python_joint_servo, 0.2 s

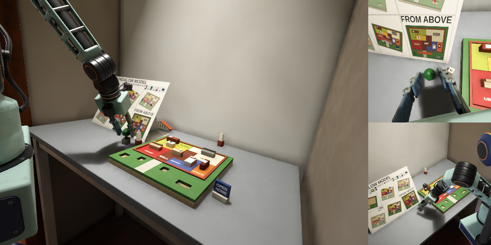R joints -93 38 -60 140 -58 -32 -107, 385 287 56, 42 33 -85, 63 -78 0, 48. Torso joints 337. Base. Camera 109 -352 283, 66 71 -24, 74 -66 10
arm.servo_j([-1.619, 0.667, -1.048, 2.445, -1.015, -0.558, -1.874])
arm.gripper.move(0.048)
torso.move(0.337)
base.move(0.000, 0.000, 0.000)

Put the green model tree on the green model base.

arm.servo_j([-1.619, 0.667, -1.048, 2.444, -1.016, -0.557, -1.874])
arm.gripper.move(0.009)
